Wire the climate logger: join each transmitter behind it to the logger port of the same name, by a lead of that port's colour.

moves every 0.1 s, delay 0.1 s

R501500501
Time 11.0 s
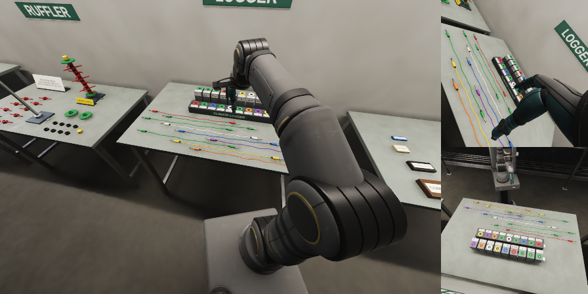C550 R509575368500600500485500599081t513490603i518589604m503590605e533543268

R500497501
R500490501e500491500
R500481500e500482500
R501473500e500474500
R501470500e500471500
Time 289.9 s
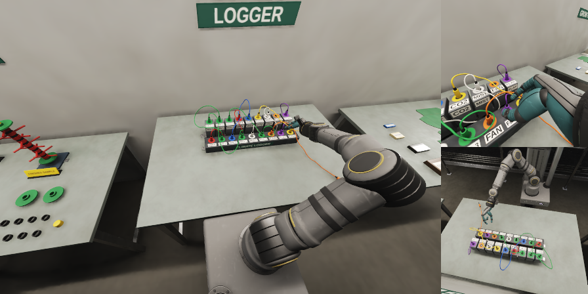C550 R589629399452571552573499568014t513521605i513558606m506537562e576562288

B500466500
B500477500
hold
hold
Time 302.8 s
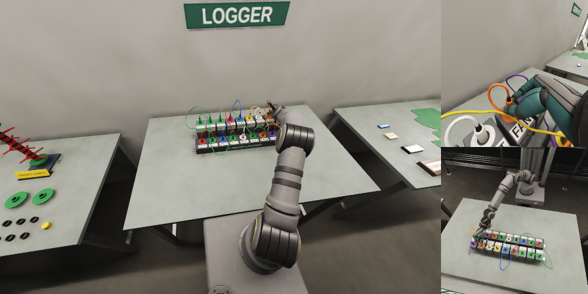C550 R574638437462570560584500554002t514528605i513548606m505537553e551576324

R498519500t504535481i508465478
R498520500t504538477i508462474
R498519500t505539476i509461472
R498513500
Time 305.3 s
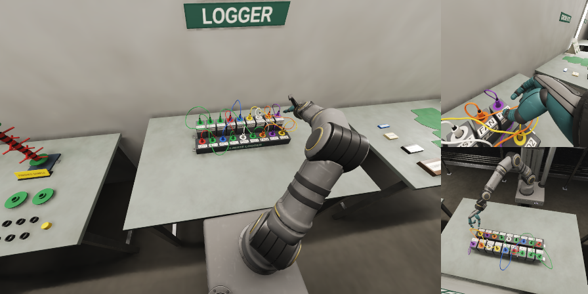C550 R589617414462570560584500554014t513521604i513558605m506537562e560558302

R538479448
R534479456
R528482465
R518488478
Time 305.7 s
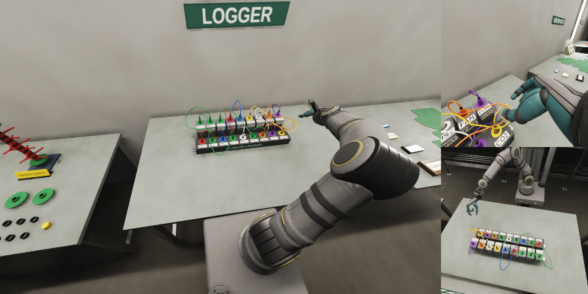C550 R601611397462571560584500554014t513521604i513558605m506537562e565554287

hold
R504497496
hold
hold
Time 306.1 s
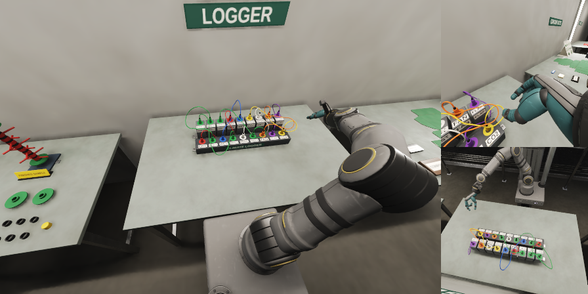C550 R605608391461571559584500555014t513521604i513558605m506537562e565553283

R500500501
hold
hold
hold
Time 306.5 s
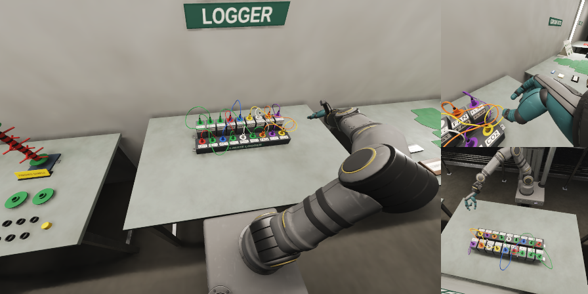C550 R606607391461571559584500555014t513521604i513558605m506537562e565553283

hold
hold
hold
hold
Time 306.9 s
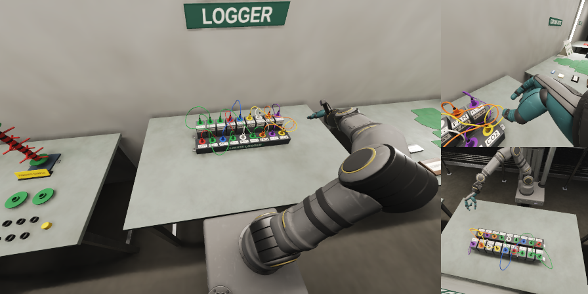C550 R606607391461571559584500554014t513521604i513558605m506537562e565553283

done
